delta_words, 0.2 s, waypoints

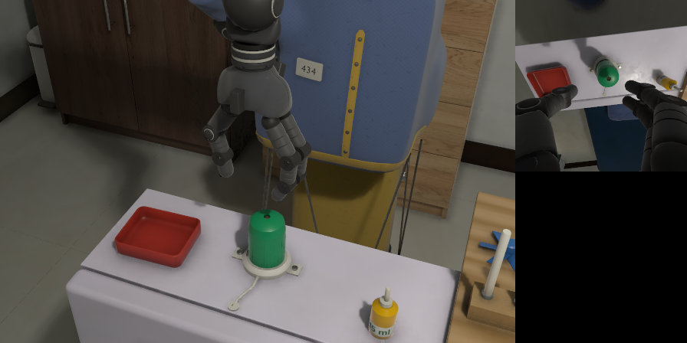R -7 577 759, 0 99 -10, 85 -5 -53, 80, tips 0 -52 177, 15 50 178, -15 50 178. Camera 1671, 0 60 80, 100 0 0

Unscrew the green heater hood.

R right 6 down 17 near 12 tipaway 4 cw 21 tipright 2 open 1t500500500i500500500m500500500
